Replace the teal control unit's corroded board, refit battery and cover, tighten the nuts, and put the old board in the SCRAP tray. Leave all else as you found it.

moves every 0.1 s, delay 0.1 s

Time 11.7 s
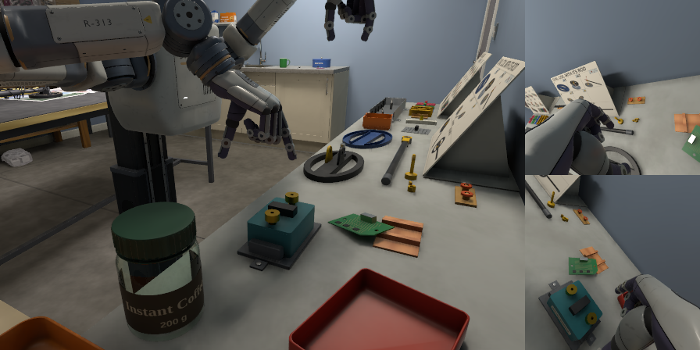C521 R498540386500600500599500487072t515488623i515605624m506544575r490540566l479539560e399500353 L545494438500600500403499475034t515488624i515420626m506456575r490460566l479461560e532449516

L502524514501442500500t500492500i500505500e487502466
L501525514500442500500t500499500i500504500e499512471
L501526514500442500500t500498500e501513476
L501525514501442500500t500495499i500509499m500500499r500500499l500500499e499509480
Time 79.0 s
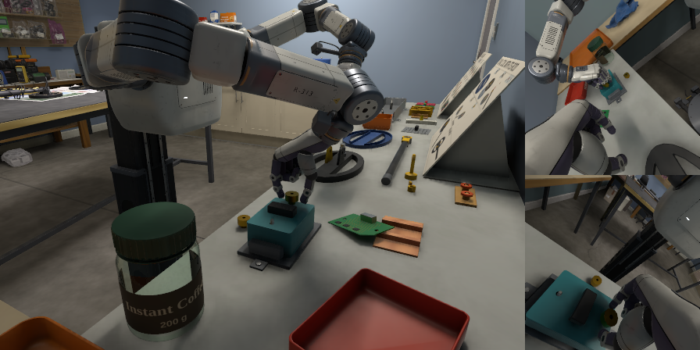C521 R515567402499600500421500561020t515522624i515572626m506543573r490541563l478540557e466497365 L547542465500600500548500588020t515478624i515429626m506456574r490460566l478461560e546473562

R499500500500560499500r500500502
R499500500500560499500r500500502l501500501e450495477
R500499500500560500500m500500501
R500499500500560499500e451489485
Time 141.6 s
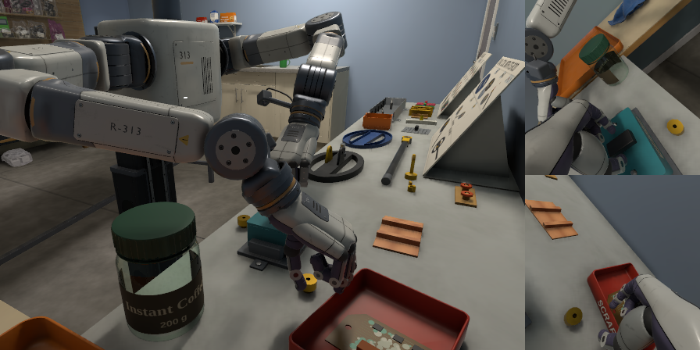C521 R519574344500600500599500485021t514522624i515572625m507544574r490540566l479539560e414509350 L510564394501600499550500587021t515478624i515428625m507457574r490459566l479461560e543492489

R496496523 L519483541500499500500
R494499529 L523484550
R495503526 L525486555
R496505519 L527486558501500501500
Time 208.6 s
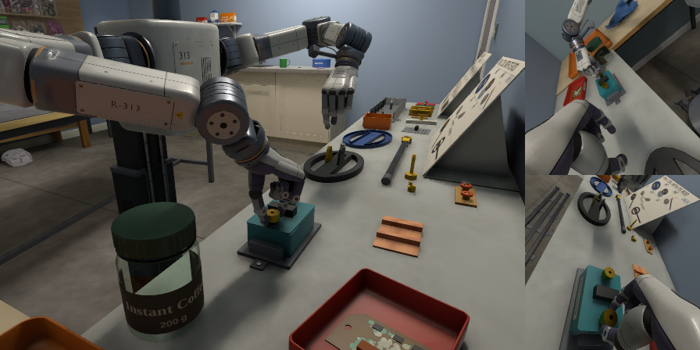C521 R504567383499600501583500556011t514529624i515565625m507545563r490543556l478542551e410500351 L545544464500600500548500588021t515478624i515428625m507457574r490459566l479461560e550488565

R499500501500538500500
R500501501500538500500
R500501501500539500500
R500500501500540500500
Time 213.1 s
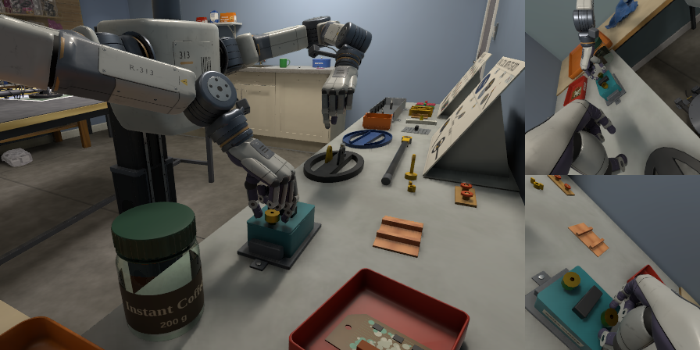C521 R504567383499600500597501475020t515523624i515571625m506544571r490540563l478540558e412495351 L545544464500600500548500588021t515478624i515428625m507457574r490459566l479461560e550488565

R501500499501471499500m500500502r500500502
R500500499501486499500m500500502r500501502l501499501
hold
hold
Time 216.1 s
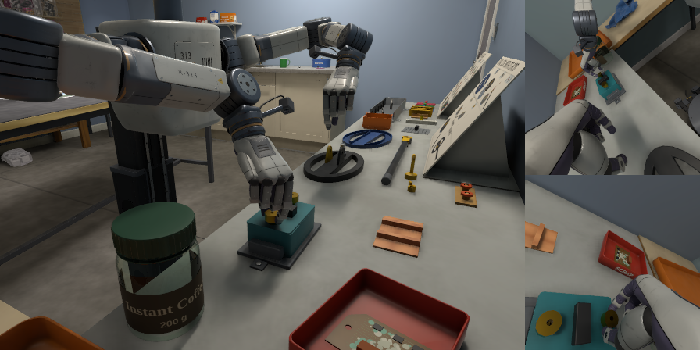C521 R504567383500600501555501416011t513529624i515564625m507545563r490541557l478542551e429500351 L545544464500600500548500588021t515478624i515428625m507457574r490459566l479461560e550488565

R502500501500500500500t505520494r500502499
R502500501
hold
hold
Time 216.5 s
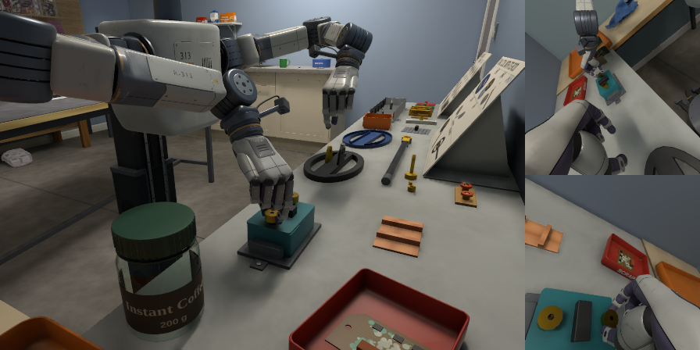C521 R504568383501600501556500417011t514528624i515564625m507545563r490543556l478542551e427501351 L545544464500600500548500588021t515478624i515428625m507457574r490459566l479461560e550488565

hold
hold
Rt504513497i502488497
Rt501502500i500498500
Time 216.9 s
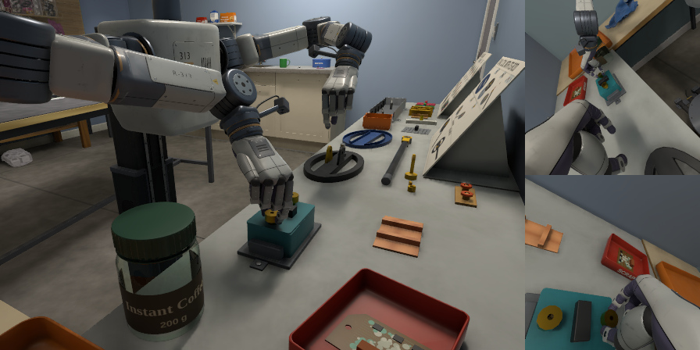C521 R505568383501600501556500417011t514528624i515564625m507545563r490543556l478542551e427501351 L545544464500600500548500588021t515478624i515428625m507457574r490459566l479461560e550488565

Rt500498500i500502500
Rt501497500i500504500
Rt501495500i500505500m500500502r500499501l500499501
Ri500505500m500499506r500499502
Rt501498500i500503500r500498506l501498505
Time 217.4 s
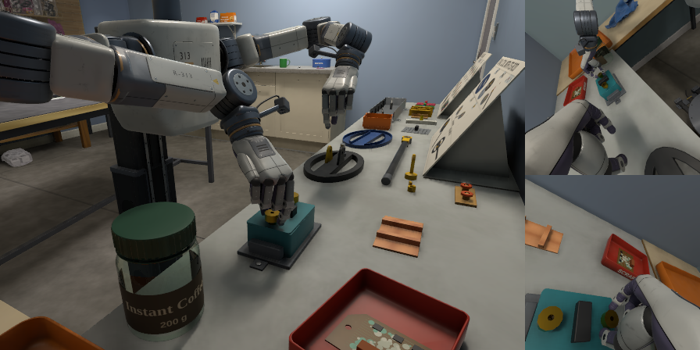C521 R505568383501600501556500417018t514523624i515569625m507545564r490543556l478541551e427501351 L545544464500600500548500588021t515478624i515428625m507457574r490459566l479461560e550488565

Rm500500506r500499504l500499503
R500499500m500500506r500499506l501499505
R500497501r500499505l501499504
R500493501r500499503l501499504
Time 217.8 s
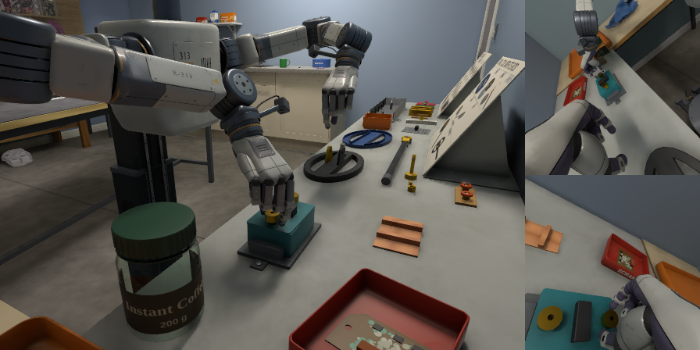C521 R505567383501600501556501417020t515522624i515571625m507544573r490541563l479539557e427501351 L545544464500600500548500588021t515478624i515428625m507457574r490459566l479461560e550488565

R499489500500499500500r500500502
R497483498500497500500
R493478495499491500500
R488473491499483500500
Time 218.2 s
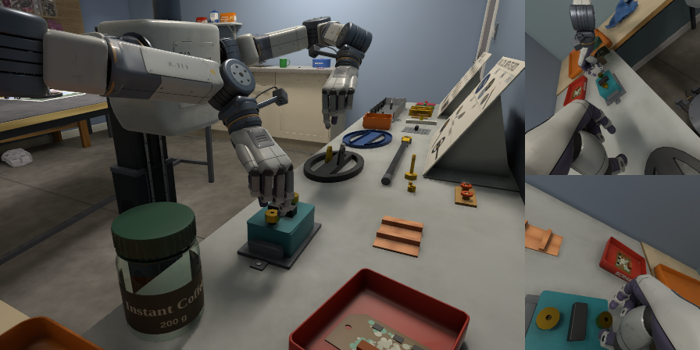C521 R504562383501600501558501419020t515522624i515571625m507544574r490540566l479539560e426499351 L545544464500600500548500588021t515478624i515428625m507457574r490459566l479461560e550488565

R482470486500473500500
R477469483500466500500
R475472482499464500500
R478477484499468500500
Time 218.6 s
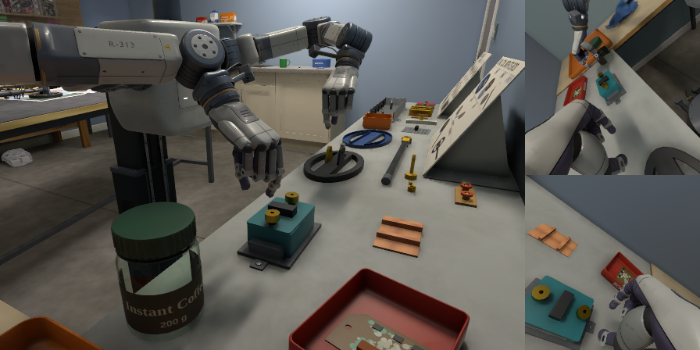C521 R497551378500600501584500446020t515522624i515571625m507544574r490540566l479539560e405500352 L545544464500600500548500588021t515478624i515428625m507457574r490459566l479461560e550488565

R485484488499476500500
R492490493500485500500
R497496497500493501500
hold
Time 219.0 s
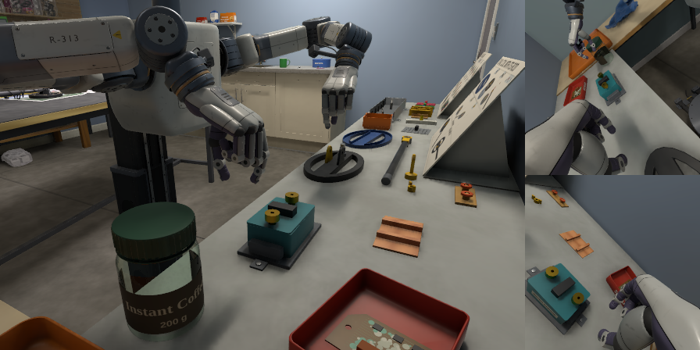C521 R491545374500600500596500472020t515522624i515571625m507544574r490540566l479539560e388504356 L545544464500600500548500588021t515478624i515428625m507457574r490459566l479461560e550488565

hold
hold
hold
hold
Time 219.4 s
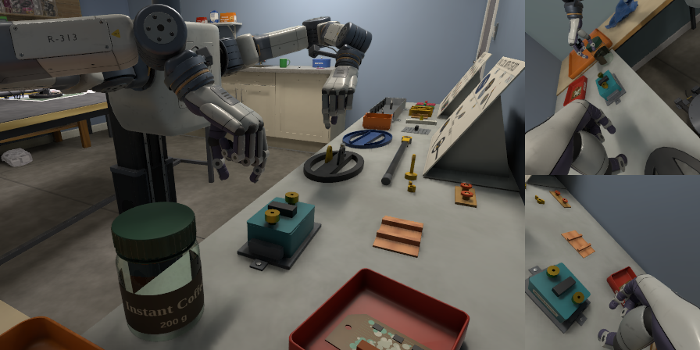C521 R491545374500600500596500473020t515522624i515571625m507544574r490540566l479539560e388504356 L545544464500600500548500588021t515478624i515428625m507457574r490459566l479461560e550488565

hold
hold
hold
hold
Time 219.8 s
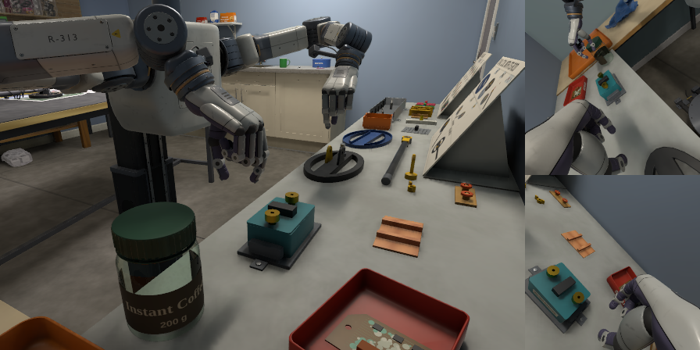C521 R491545374500600500596500473020t515522624i515571625m507544574r490540566l479539560e388504356 L545544464500600500548500588021t515478624i515428625m507457574r490459566l479461560e550488565

done
